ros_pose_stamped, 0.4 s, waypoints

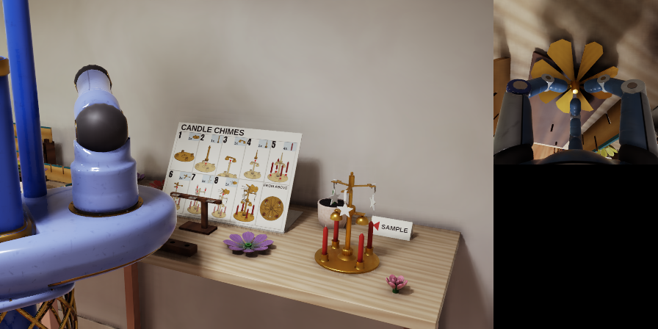R 271 586 31, 0 0 -100, 45 -90 0, 29, tips 0 -22 133, 19 11 132, -20 11 133. Base. Camera -271 -1106 598, 51 82 -27, 85 -53 1
pose: {position: {x: 0.2708, y: 0.5856, z: 0.0314}, orientation: {x: -0.973, y: -0.229, z: 0.001, w: 0.001}}
gripper: {position: 0.0290}
thumb: {thumb_x: 0.0000, thumb_y: -0.0224, thumb_z: 0.1325}
index: {index_x: 0.0191, index_y: 0.0115, index_z: 0.1323}
middle: {middle_x: -0.0199, middle_y: 0.0110, middle_z: 0.1326}
base: {forward: 0.0000, left: 0.0000, turn_left: 0.000}

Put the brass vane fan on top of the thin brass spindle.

pose: {position: {x: 0.2712, y: 0.5860, z: 0.0219}, orientation: {x: -0.975, y: -0.224, z: 0.003, w: 0.001}}
gripper: {position: 0.0282}
index: {index_x: 0.0192, index_y: 0.0107, index_z: 0.1321}
middle: {middle_x: -0.0206, middle_y: 0.0115, middle_z: 0.1331}
base: {forward: 0.0000, left: 0.0001, turn_left: 0.000}
